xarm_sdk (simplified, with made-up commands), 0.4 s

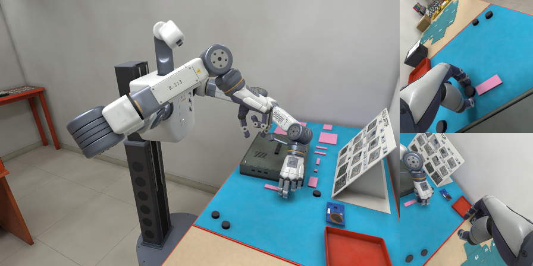R 460 -340 337, 0 0 -100, 98 18 0, 15, tips 15 25 125, 15 68 125, 6 43 74, -10 41 66, -22 39 60. L 561 -139 15, 0 0 -100, 19 98 0, 32, tips 15 -23 125, 24 -70 125, 6 -70 125, -10 -40 66, -21 -39 60. Base. Camera 520 -978 628, -30 86 -41, 95 30 -5
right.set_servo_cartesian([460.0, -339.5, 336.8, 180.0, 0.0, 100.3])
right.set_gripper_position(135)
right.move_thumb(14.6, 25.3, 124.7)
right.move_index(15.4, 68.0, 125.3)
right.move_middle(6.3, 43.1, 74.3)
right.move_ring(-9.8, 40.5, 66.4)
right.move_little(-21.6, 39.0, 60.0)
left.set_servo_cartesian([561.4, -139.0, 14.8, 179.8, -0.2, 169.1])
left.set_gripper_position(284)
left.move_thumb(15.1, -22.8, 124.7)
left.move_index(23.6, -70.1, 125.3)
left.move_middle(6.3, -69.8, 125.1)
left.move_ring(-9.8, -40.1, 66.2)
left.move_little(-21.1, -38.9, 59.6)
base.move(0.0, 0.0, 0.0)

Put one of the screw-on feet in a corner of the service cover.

right.set_servo_cartesian([460.2, -339.6, 336.6, 180.0, 0.0, 100.3])
right.move_thumb(14.7, 25.8, 124.8)
right.move_index(15.0, 67.7, 125.5)
right.move_middle(6.3, 43.2, 74.5)
right.move_ring(-9.8, 40.6, 66.5)
right.move_little(-21.4, 39.0, 59.5)
left.set_servo_cartesian([561.4, -139.2, 14.2, 179.8, -0.2, 169.1])
left.set_gripper_position(81)
left.move_thumb(15.1, -30.6, 124.8)
left.move_index(23.6, -63.1, 125.3)
left.move_middle(6.3, -62.8, 125.1)
left.move_ring(-9.9, -40.1, 65.4)
left.move_little(-20.6, -38.9, 59.3)
